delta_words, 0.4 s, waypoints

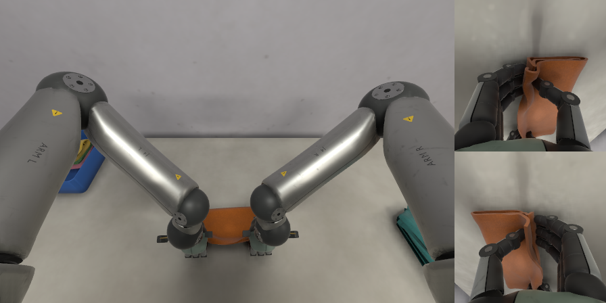R 99 648 199, -1 98 21, 4 21 -98, 13, tips 0 -14 141, 23 15 145, 0 17 145, -23 16 145. L -95 647 193, -1 98 21, -4 -21 98, 10, tips 0 12 141, 23 -15 145, 0 -16 145, -23 -15 145. Base. Head 0 48. Camera 670, 0 74 67, 100 0 0

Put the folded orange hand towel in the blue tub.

R away 4 tipaway 2 close 13t500506500i500496500m500495500r500496500 L down 1 away 4 tipaway 2 close 10t500494500i500505499m500506499r500505500
